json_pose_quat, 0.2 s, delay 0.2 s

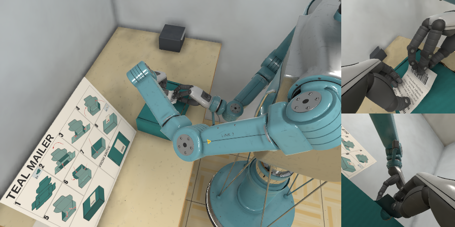R 449 13 881, 91 5 -42, 42 2 91, 0, tips 13 41 123, 21 49 125, 2 51 125. L 519 16 870, 0 -2 -100, -7 100 -2, 35, tips 16 -21 124, 21 -71 125, 4 -72 125. Base. Camera 196 632 1630, 25 -56 -79, -91 -41 0
{"right": {"position": [0.449, 0.013, 0.881], "rotation": [0.368, 0.579, 0.613, 0.392], "gripper": 0.000, "thumb": [0.013, 0.041, 0.123], "index": [0.021, 0.049, 0.125], "middle": [0.002, 0.051, 0.125]}, "left": {"position": [0.519, 0.016, 0.870], "rotation": [0.000, -0.037, 0.999, -0.011], "gripper": 0.035, "thumb": [0.016, -0.021, 0.124], "index": [0.021, -0.071, 0.125], "middle": [0.004, -0.072, 0.125]}, "base": [0.000, 0.000, 0.000]}

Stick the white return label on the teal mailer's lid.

{"right": {"position": [0.449, 0.013, 0.884], "rotation": [0.369, 0.578, 0.614, 0.391], "thumb": [0.014, 0.045, 0.122], "index": [0.020, 0.046, 0.123], "middle": [0.002, 0.049, 0.124]}, "left": {"position": [0.518, 0.017, 0.863], "rotation": [-0.001, -0.038, 0.999, -0.008], "gripper": 0.037, "thumb": [0.015, -0.021, 0.124], "index": [0.021, -0.073, 0.125]}}
